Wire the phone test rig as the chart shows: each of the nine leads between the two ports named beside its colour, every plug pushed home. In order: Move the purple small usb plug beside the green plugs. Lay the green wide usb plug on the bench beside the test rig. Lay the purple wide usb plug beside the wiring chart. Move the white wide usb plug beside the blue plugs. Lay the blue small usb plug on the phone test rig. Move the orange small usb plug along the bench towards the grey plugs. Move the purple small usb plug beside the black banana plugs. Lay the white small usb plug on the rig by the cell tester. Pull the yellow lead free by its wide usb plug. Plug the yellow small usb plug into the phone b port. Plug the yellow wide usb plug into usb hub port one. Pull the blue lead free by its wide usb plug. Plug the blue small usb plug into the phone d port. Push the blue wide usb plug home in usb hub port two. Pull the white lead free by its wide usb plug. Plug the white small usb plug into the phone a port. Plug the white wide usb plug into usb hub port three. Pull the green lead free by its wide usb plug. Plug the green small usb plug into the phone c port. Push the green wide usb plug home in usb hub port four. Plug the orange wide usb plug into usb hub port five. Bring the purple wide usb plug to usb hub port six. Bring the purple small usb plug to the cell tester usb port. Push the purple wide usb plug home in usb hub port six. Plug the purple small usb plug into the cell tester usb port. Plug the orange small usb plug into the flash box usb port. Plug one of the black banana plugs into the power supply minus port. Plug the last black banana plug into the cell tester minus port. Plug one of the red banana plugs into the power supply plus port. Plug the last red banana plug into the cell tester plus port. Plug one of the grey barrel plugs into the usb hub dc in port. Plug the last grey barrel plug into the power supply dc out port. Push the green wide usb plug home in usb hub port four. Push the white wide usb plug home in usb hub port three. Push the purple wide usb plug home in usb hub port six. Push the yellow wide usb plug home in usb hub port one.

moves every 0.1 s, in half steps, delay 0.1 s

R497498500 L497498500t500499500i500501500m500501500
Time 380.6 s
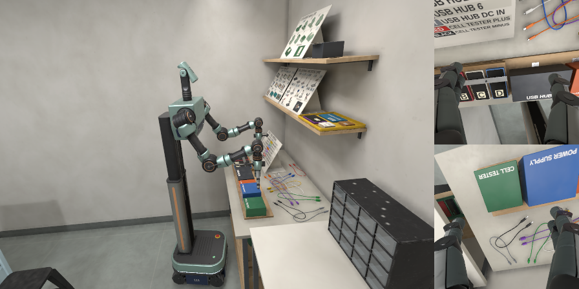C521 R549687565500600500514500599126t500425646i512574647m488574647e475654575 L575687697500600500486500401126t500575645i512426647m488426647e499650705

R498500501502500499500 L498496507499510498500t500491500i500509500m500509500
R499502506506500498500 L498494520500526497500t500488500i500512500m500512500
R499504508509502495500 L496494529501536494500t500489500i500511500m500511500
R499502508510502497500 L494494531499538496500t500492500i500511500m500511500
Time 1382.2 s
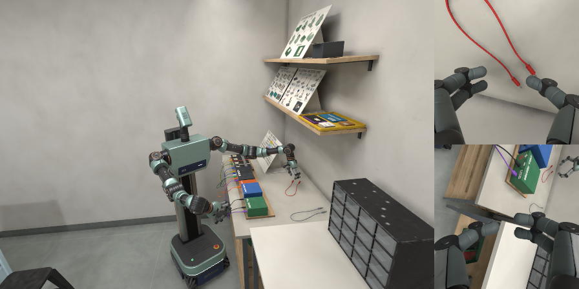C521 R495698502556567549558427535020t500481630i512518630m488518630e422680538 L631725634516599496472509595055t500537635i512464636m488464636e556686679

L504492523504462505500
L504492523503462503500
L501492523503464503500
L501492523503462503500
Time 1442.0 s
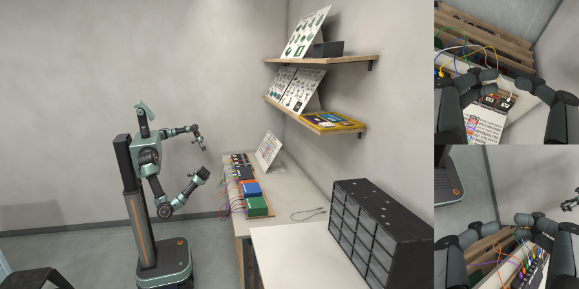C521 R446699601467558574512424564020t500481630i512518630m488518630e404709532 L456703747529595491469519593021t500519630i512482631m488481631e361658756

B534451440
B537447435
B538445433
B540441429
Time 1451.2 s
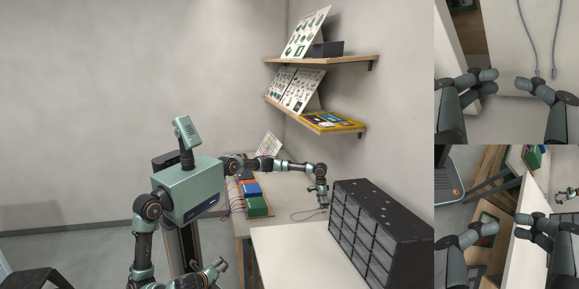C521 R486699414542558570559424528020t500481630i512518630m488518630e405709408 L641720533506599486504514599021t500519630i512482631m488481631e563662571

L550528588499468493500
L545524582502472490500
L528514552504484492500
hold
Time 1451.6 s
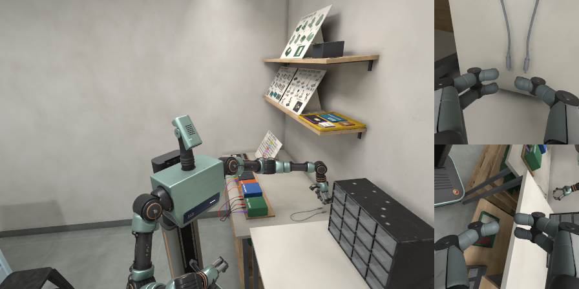C521 R486699414542558570559424528020t500481630i512518630m488518630e405709408 L651726552512598488482515597021t500519630i512482631m488481631e565664567

L501496502
hold
hold
hold
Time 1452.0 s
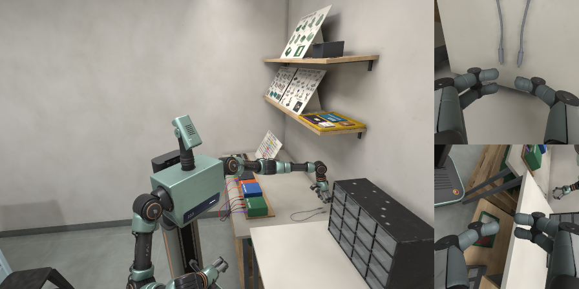C521 R485699414542558570559424528020t500481630i512518630m488518630e405709408 L653727554515598489480514597021t500519630i512482631m488481631e565665566

hold
L496496498
hold
L496496498
hold
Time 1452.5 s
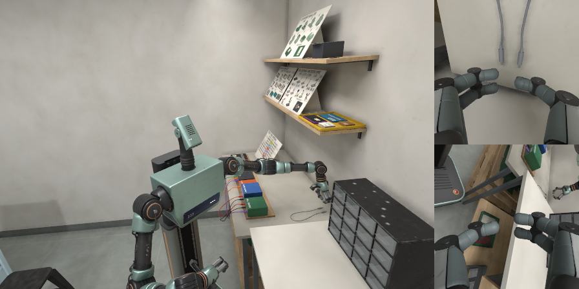C521 R485699414541558570559424528020t500481630i512518630m488518630e405709408 L653727554515598489480514597021t500519630i512482631m488481631e565665566

hold
hold
L491520489513496503500
L486542477526494507500
L486556470533494509500
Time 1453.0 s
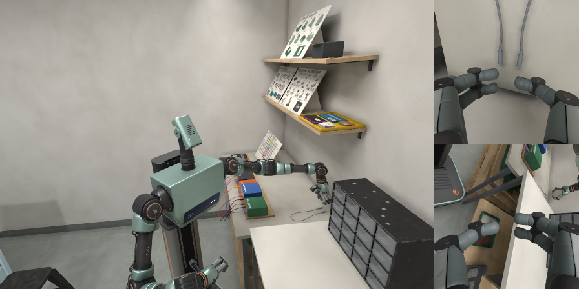C521 R485699414542558570559424528020t500481630i512518630m488518630e405709408 L652730553513599495478508597021t500520630i512482631m488481631e565666565

L488552473532494507500
L489544481524494504500
L491530489514498501500
L495524497
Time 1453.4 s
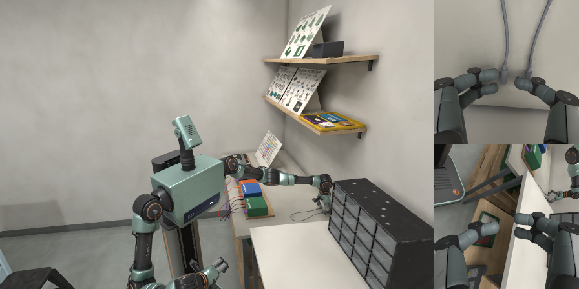C521 R486699414541558570559424528020t500481630i512518630m488518630e405709408 L650741548508599515474488596021t500520630i512482631m488481631e567675552

L496520498
L497512500
L497502500
hold
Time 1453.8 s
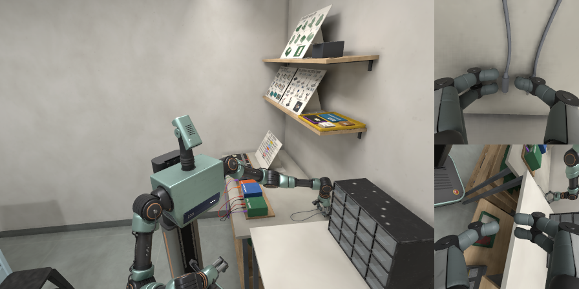C521 R485699414541558570559424528020t500481630i512518630m488518630e405709408 L650744548508598516475487596021t500520630i512482630m488481631e567677549

hold
L498500501t500495500i500504501m500504500
L498502501m500505500
Lt500495500i500505501m500505500
Lt500497500i500505501m500505500
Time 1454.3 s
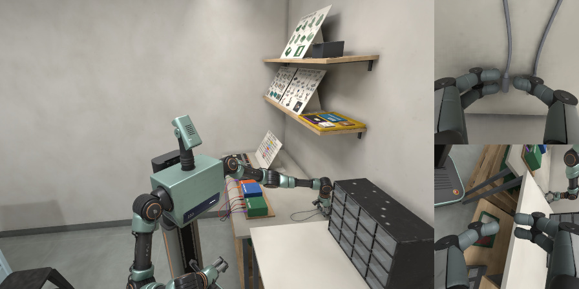C521 R485699414542558570559424528020t500481630i512518630m488518630e405709408 L650744548509598516475487596015t500516630i512485630m488484631e567677549

Lt500497500i500505500m500505500
Lt500497500i500505500m500505500
Lt500496500i500505501m500505500
Lt500501500i500504501m500500499
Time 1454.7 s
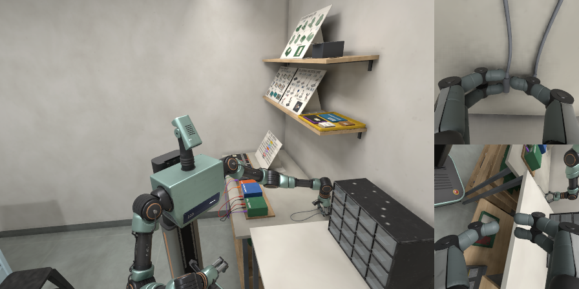C521 R485699414542558570559424528020t500481630i512518630m488518630e405709408 L650745548509598516475487596006t500513630i512491630m488489631e567677549

L497500500t500499499i500501500m500502499
L498502494493500498500t500496497i500502498m500504498
L501502486486500496500
L502502480481500495500
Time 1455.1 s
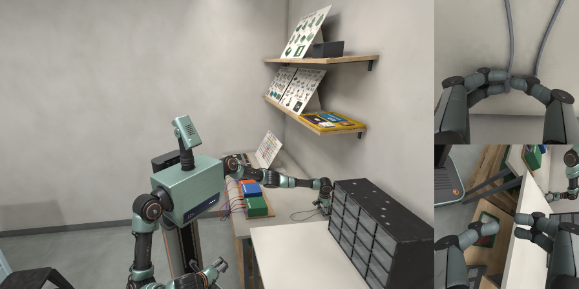C521 R485699414542558570559424528020t500481630i512518630m488518630e405709408 L650745547509599514474488596004t500513630i512493630m488491630e567677550

L503504479481500495500
L501504486
hold
hold
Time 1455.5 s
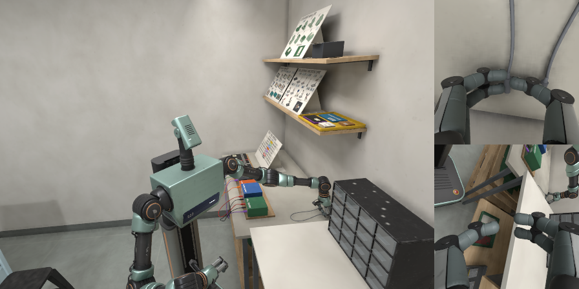C521 R485699414542558570559424528020t500481630i512518630m488518630e405709408 L651745544512599504474500597004t500512629i512493630m488491630e566677552

Lt500495498i500503499m500504498
Lt500493496i500504498m500506497
Lt500492496
Li500505498
Lt500491496m500507497
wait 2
L497502497t500490494i500506497m500508496
R500498500 L497500497
R502498499500502500500 L497498497
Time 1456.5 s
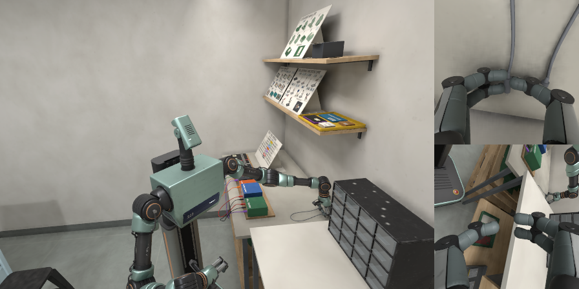C521 R485699414542558570559424528020t500481630i512518630m488518630e405709408 L651745544512599503474500597003t500512629i512493630m488491631e566677552

R502496499503502500500 L497494497t500488493i500507496m500509495
R502496499503502500500 L497490500
R502496499 L497486500
R503496497502504499500 L497482500t500488492i500508495m500511494
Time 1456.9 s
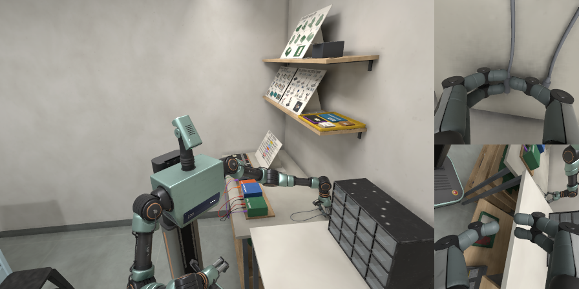C521 R486698413542557570560424526020t500481630i512518630m488518630e406709408 L651744544512599503474500597003t500512630i512493630m488491631e566676552

R503494497503504500500 L497476500
R505494496504504502500 L496470501
R506494498503504500500 L496464501502500499500
R507494496504506499500 L492452499506500492500
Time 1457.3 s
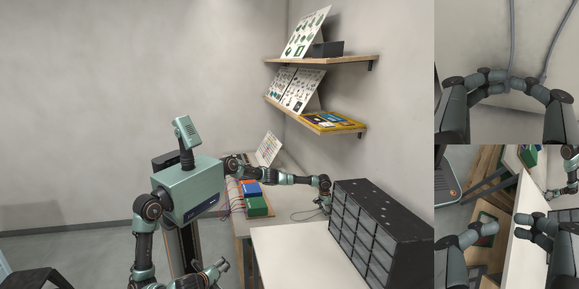C521 R488697413544556570561424523020t500481630i512518630m488518630e407709408 L651740544512599503474500597003t500512630i512493630m488491631e566675554

R507492496504506499500 L485444497513500487500
R507492496506506501500 L479440494519500482500
R509490495506506501500 L478444492523498478500
R511490494506506501500 L478448492528500474500
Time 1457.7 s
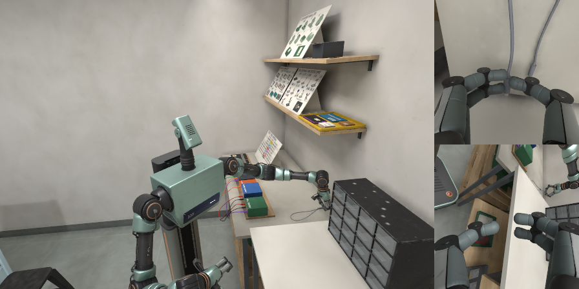C521 R490696412546554570562423518020t500481630i512518630m488518630e408709407 L649730543520597512474494596003t500512630i512493630m488491631e563672564

R511492494506506501500 L478454492528500474500
R509492495506506501500 L478458492528500474500
R509492495504508499500 L476460494526500475500
R510490497504508499500 L476460494525500474500
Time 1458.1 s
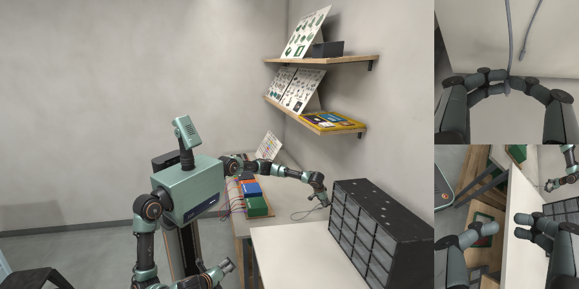C521 R493695411549551570563423512020t500481630i512518630m488518630e410709407 L646720542538587531471479594003t500512630i512493630m488491631e560667572

R509490495504506502500 L476460494527500473500
R509490495504506502500 L476460494527500473500
R511492494506506501500 L476460494527500473500
R510492497506506501500 L476458494525502471500
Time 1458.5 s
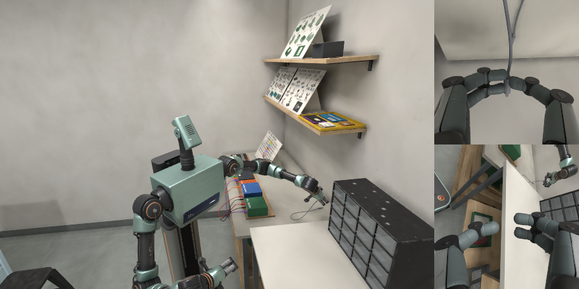C521 R495693410552549570564423507020t500481630i512518630m488518630e411709407 L642712541554571546466468589003t500512630i512493630m488491631e558668574

R510490497506506501500 L475454495525502471500
R509490495506506501500 L473448496525502471500
R509490495506506501500 L472446495524502470500
R509490495504506499500 L469444494524502470500
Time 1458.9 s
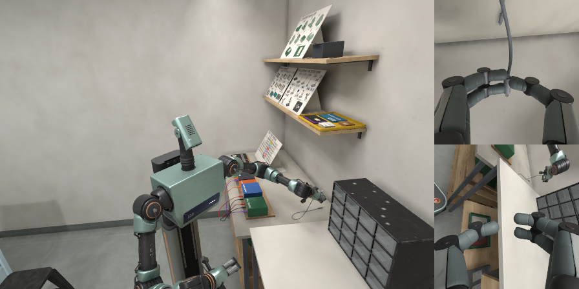C521 R498691409555547569564424501020t500481630i512518630m488518630e413709407 L637702539567549556460460583003t500512630i512493630m488491631e555673574

R511490494504508499500 L465440495524502470500
R511490494506508501500 L462434495524502470500
R510490497506506501500 L458430493524502470500
R510490497506506501500 L458428493525500471500
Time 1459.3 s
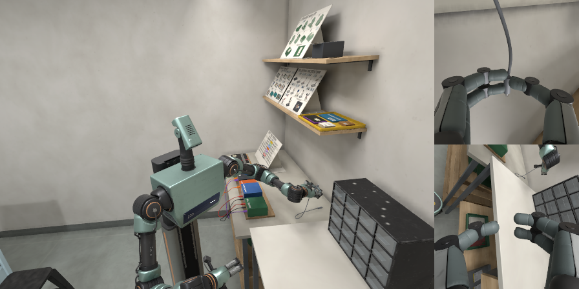C521 R501689408558544568564424494020t500481630i512518630m488518630e415709406 L631689538576523561452456576003t500512630i512493630m488491631e551678574

R509490495506506501500 L459430495524500472500
R509490495506506501500 L460430492525498474500
R509490495506506501500 L460428492524496475500
R512490495506506501500 L461426494522494476500
